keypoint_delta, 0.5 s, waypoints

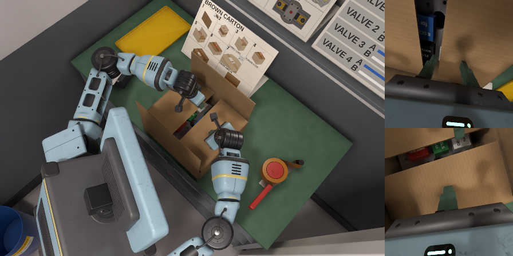R 118 1186 459, -21 87 45, 75 -15 64, 0. L 54 1188 602, 24 96 12, -71 9 70, 54. Base. Camera 2199, 3 93 38, 100 -3 0

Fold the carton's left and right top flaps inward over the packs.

R502501499501502499501502499 L525501477457503542537497463 B500500500
